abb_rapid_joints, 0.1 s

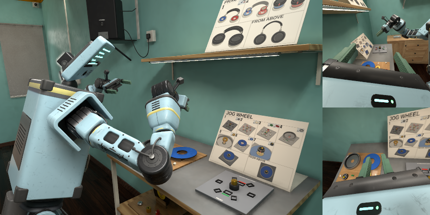R joints 53 66 -1 131 -110 75 29, 485 -329 332, 81 30 -50, 31 -95 -7, 30. L joints 75 52 -27 126 114 -46 142, 409 103 419, 19 -98 -7, -92 -15 -36, 110. Torso joints 459. Base. Camera -220 -1069 538, 60 78 -19, 78 -62 -5
T_ROB_R: MoveAbsJ [53.3,66.2,-0.6,130.9,-109.6,74.7,28.8], vmax, fine, tool0;
T_ROB_R: g_MoveTo 29.7;
T_ROB_L: MoveAbsJ [75.4,51.9,-26.7,126.4,114.4,-45.8,142.2], vmax, fine, tool0;
T_ROB_L: g_MoveTo 110.0;
Set_torso [458.6];
Set_base [0.0,0.0,0.0];

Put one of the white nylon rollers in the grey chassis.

T_ROB_R: MoveAbsJ [54.8,62.9,-9.4,129.6,-113.9,75.4,27.5], vmax, fine, tool0;
Set_base [-0.1,-0.1,0.0];
